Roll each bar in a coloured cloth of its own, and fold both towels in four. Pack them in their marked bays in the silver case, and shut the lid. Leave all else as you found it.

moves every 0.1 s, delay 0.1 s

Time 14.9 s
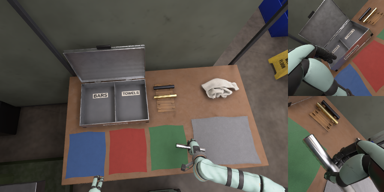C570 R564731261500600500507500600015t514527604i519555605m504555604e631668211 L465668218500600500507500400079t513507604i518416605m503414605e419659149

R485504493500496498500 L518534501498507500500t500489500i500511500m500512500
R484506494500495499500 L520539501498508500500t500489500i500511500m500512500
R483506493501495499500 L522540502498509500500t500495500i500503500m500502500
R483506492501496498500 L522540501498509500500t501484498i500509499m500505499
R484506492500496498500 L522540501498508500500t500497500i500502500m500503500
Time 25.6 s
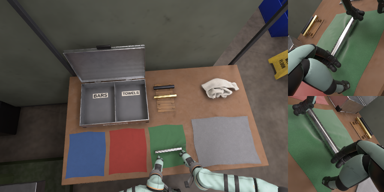C570 R559753247500600500461500592031t513518604i518561605m503561605e635678211 L524752239500600499477499403031t513483605i518439605m504439606e450716186

hold
L500499499
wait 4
R500499498
R499499498 L499498499
hold
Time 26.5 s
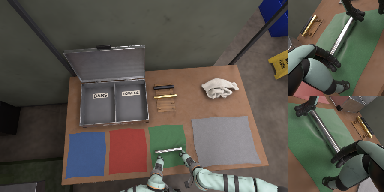C570 R560754246500600500461500592031t513518604i518561605m503561605e636679211 L524753239500600499477499403031t513483605i518439605m504439606e451717186

hold
hold
L500499499
R500500499 L500500499
R500501498 L500502499501500500500
R500502498501500500500 L500503499
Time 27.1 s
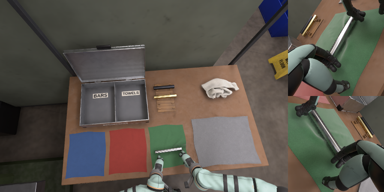C570 R559754246500600500461500592031t513518604i518561605m503561605e635679211 L524754239500600500478500403031t513483605i518439605m504439606e451717186

R501503498501500501500 L500504499
R501504498501500501500 L500504499
R500503498502500501500 L501504499
R500502498 L500503499
R500501498 L500502499
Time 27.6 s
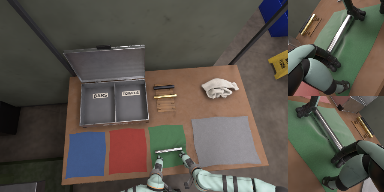C570 R559757245498600503461497592031t513518604i518561605m503561605e636681210 L524757239500600500477500403031t513483605i518439605m504439606e451719185

R500500499
R500500499
Rt500499500
hold
Lm500499500
Rt500501500i500497500m501498500 Lt500496500i500502500m500503500
R500500499t500504500i500495500m501496500 Lt500494500i500504500m500505500
Ri500495500m500496500
